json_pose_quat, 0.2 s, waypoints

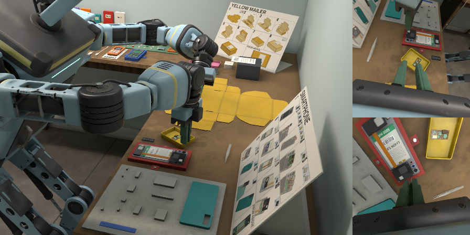R 548 9 80, 1 0 -100, 26 97 1, 8. L 529 181 126, -4 -72 -70, -100 6 -1, 20. Base. Camera 728 -940 676, -19 86 -48, 97 24 4
{"right": {"position": [0.548, 0.009, 0.080], "rotation": [0.003, 0.129, 0.992, 0.002], "gripper": 0.008}, "left": {"position": [0.529, 0.181, 0.126], "rotation": [0.282, 0.629, -0.673, 0.268], "gripper": 0.020}, "base": [0.000, 0.000, 0.000]}

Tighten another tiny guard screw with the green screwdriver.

{"right": {"position": [0.547, -0.003, 0.080], "rotation": [0.003, -0.114, 0.993, -0.001], "gripper": 0.000}}
